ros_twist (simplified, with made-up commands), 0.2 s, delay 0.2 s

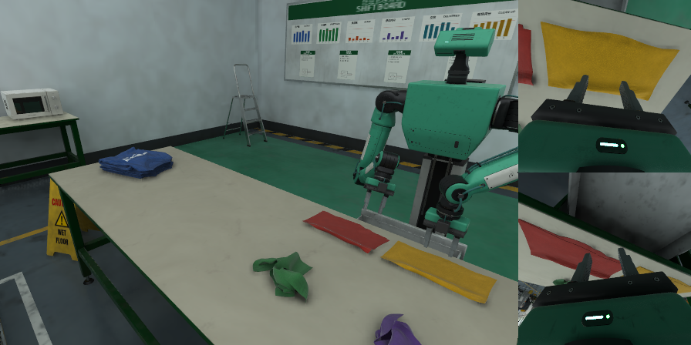R 450 -109 863, 42 2 -91, -52 83 -22, 51. L 589 169 883, -1 0 -100, 0 100 0, 60. Base. Camera 1563 296 1459, -67 -64 -37, -69 72 0

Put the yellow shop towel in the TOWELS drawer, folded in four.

right_twist: {linear: {x: 0.102, y: -0.039, z: 0.034}, angular: {x: 0.17, y: 0.30, z: -0.44}}
right_gripper: {position: 0.051}
left_twist: {linear: {x: 0.000, y: 0.000, z: 0.000}, angular: {x: 0.00, y: 0.00, z: 0.00}}
left_gripper: {position: 0.060}
cmd_vel: {linear: {x: 0.000, y: 0.000}, angular: {z: 0.00}}
